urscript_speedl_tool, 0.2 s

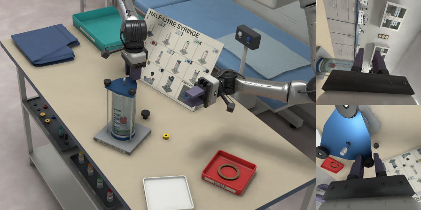R -30 940 1452, 0 100 0, -45 0 89, 28. L 169 931 1308, -77 0 -64, 0 -100 0, 26. Base. Camera 1191, 4 59 80, 100 -6 0

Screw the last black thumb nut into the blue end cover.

speedl(in_tool([0.057, 0.012, 0.000, 0.00, 0.00, 0.00]), a=5) # right
rq_move(148) # right
speedl(in_tool([0.000, 0.000, 0.000, 0.00, 0.00, 0.00]), a=5) # left
rq_move(185) # left
set_base([0.000, 0.000, 0.00])
